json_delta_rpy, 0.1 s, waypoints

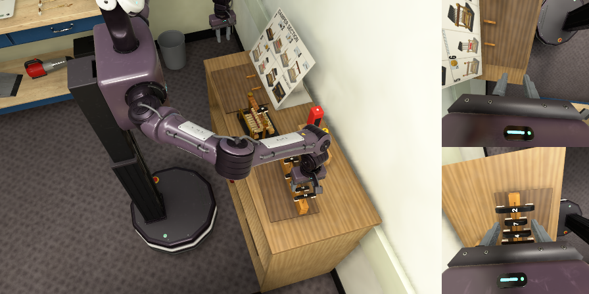R 538 -420 144, 0 0 -100, -100 6 0, 68. L 447 333 261, 0 0 -100, -100 -6 0, 33. Base. Camera 149 -869 1229, 11 54 -83, 96 -26 -4

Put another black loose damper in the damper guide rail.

{"right": {"position": {"x": -0.1, "y": -0.9, "z": -6.8}, "rotation": {"roll": -0.1, "pitch": 0.3, "yaw": 0.0}}, "left": {"position": {"x": 0.1, "y": -0.3, "z": 0.1}, "rotation": {"roll": 0.0, "pitch": -0.3, "yaw": -0.5}}, "base": {"forward": -0.6, "left": 0.2, "turn_left": 0.0}}
